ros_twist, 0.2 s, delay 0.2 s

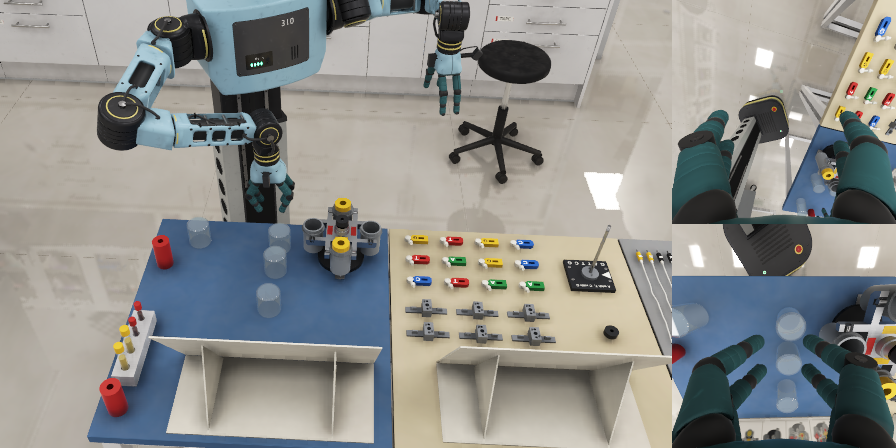R 338 -114 159, 1 2 -100, 49 87 2, 39, tips 19 -28 131, 19 28 131, -19 28 131, -19 -28 131. L 303 390 305, 0 0 -100, 96 -26 0, 112, tips 19 66 131, 19 -66 131, -19 -66 131, -19 66 131. Base. Camera 1479 -557 1226, -64 35 -68, 46 89 2

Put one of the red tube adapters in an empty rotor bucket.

right_twist: {linear: {x: -0.066, y: -0.256, z: -0.001}, angular: {x: 0.01, y: -0.04, z: -0.54}}
right_gripper: {position: 0.040}
right_thumb: {thumb_x: 0.000, thumb_y: 0.000, thumb_z: 0.000}
right_index: {index_x: 0.000, index_y: 0.000, index_z: 0.000}
right_middle: {middle_x: 0.000, middle_y: 0.000, middle_z: 0.000}
right_ring: {ring_x: 0.000, ring_y: 0.000, ring_z: 0.000}
left_twist: {linear: {x: 0.000, y: -0.002, z: 0.001}, angular: {x: 0.00, y: 0.00, z: 0.00}}
left_gripper: {position: 0.112}
left_thumb: {thumb_x: 0.000, thumb_y: 0.000, thumb_z: 0.000}
left_index: {index_x: 0.000, index_y: 0.000, index_z: 0.000}
left_middle: {middle_x: 0.000, middle_y: 0.000, middle_z: 0.000}
left_ring: {ring_x: 0.000, ring_y: 0.000, ring_z: 0.000}
cmd_vel: {linear: {x: 0.000, y: 0.000}, angular: {z: 0.00}}
